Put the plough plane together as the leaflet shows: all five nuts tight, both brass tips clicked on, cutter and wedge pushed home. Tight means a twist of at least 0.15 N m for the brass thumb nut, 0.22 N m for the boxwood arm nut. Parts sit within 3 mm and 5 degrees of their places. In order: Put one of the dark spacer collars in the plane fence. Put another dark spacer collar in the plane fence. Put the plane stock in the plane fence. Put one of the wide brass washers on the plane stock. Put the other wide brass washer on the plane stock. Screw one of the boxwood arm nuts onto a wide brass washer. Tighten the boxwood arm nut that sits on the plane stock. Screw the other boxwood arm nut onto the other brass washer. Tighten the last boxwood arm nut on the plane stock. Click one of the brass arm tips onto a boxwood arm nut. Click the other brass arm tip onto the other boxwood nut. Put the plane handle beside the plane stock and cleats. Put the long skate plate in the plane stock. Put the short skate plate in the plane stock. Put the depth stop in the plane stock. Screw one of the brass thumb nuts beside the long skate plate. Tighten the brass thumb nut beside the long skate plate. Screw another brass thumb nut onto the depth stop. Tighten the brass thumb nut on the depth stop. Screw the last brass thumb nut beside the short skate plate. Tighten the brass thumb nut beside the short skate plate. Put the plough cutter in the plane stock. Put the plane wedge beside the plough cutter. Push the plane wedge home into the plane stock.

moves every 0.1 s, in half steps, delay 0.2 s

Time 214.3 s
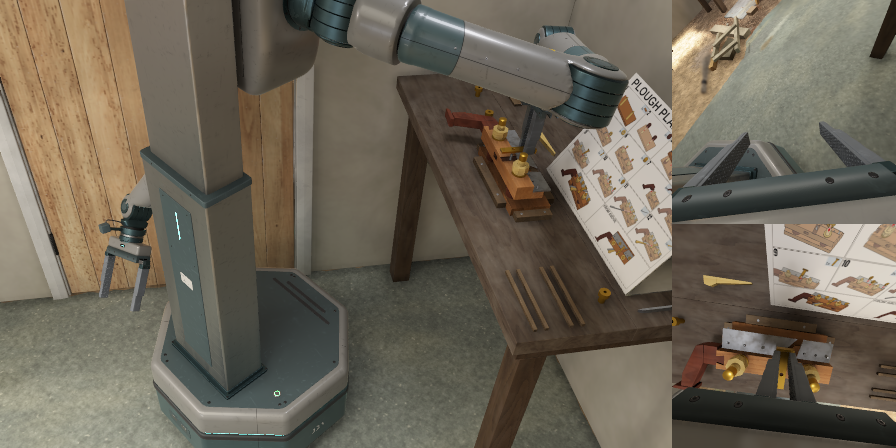C543 R621736572500600501515501401015e609647491 L366867563481577439422526557128e421742607

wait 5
R496502500
R496506500498500498500
R496510500
R496512502
R496514502500500500500e502500504
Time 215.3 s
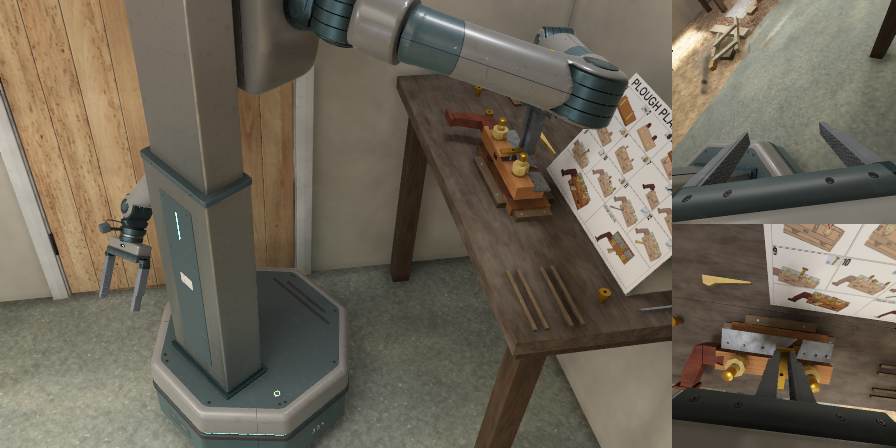C543 R621737572500600500515500401015e609648491 L366867563481577439422526557128e421742607

R496514500e502498504
R498514500
R498512500
R498512500
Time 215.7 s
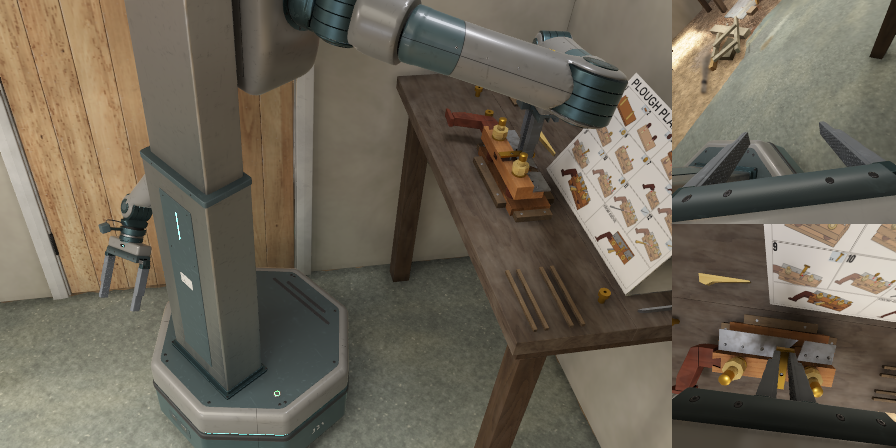C543 R621740572500600500515500401015e609648492 L366867563481577439422526557128e421742607

R496508500
R498504500
hold
R498498500
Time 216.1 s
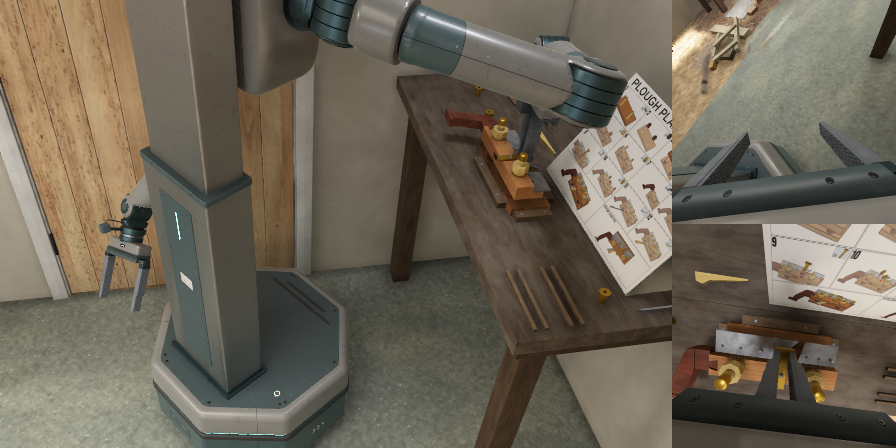C543 R621742572500600500515500401015e610649493 L366867563481577439422526556128e421742607

hold
hold
R498498500500500500510
R498498500500500500509
hold
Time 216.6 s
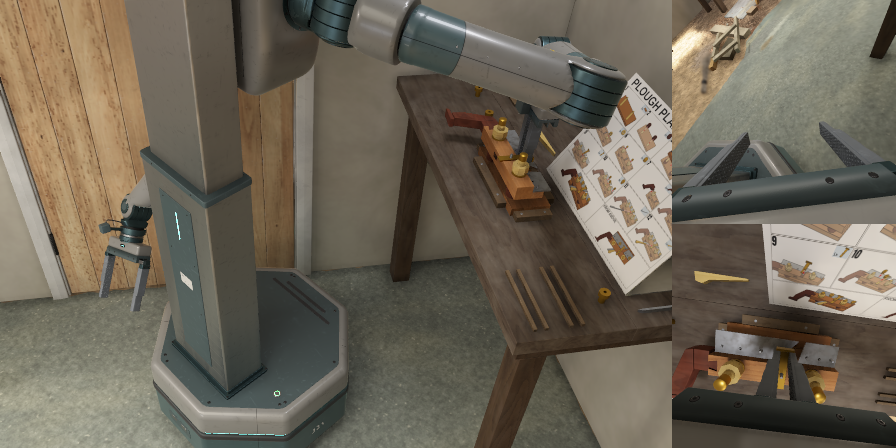C543 R621742572500600500515500401015e610649493 L366867563481577439422526557128e421742607

hold
R496492500
R496480500
R498456502
R500426506
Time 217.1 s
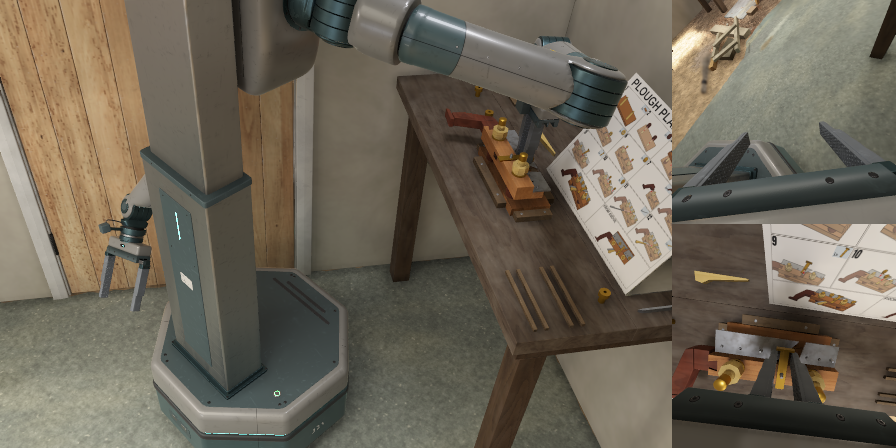C543 R621742573500600500515500401024e610649493 L366867563481577439422526557128e421742607

R505420526500484500500
R515438558500456500500
R522466589500430500514
R527488615500414500500e533506609
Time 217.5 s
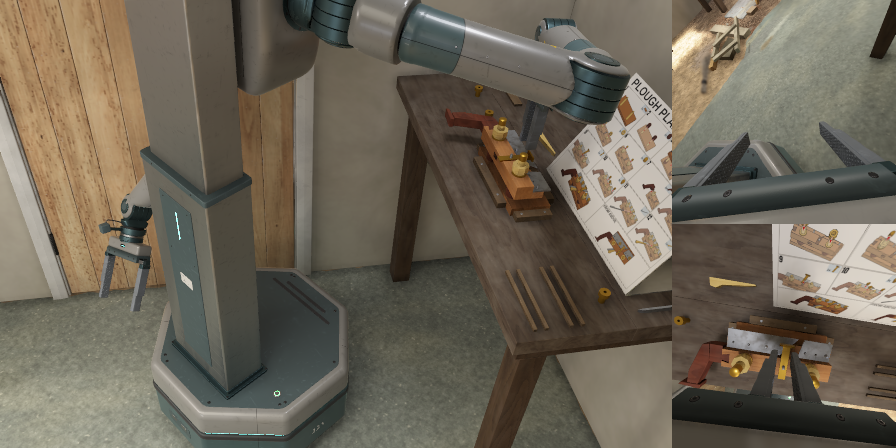C543 R622731575500600500520500402024e610646492 L366867563481577439422526557128e421742607

R517504626500406500500e531508623
R503516628500402498500e525512627
R487524626500402498500e517520624
R473532625500402498500e511520626
